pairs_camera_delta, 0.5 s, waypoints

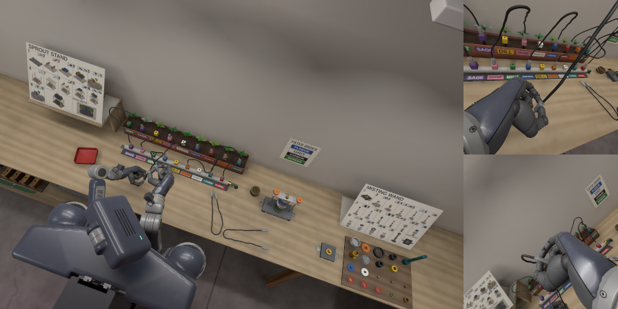R -304 47 1108, -55 -68 49, 83 -40 38, 2, tips 18 34 106, 18 57 108, 6 46 62, -10 44 56, -22 42 51. L -443 140 1408, 57 68 45, -23 66 -71, 1, tips 18 -34 105, 19 -57 108, 6 -44 63, -10 -42 57, -22 -42 51. Base. Camera 1471, 15 -51 -85

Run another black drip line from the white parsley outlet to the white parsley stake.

R: position x=+4 y=+8 z=+64 rotation rx=+5.0 ry=-5.3 rz=-5.3 grip=-2 thumb thumb_x=+2 thumb_y=+12 thumb_z=-6 index index_x=+3 index_y=-12 index_z=-8 middle middle_x=+0 middle_y=+0 middle_z=-1 ring ring_x=+0 ring_y=+0 ring_z=+0 little little_x=+0 little_y=+0 little_z=+0 | L: position x=+26 y=-34 z=-64 rotation rx=+0.2 ry=+3.6 rz=-3.3 grip=-1 thumb thumb_x=+2 thumb_y=-16 thumb_z=-9 index index_x=+4 index_y=+17 index_z=-11 middle middle_x=+0 middle_y=+0 middle_z=+0 ring ring_x=+0 ring_y=+0 ring_z=-1 little little_x=+1 little_y=+1 little_z=+1 | base forward=+0 left=+0 turn_left=+0.0
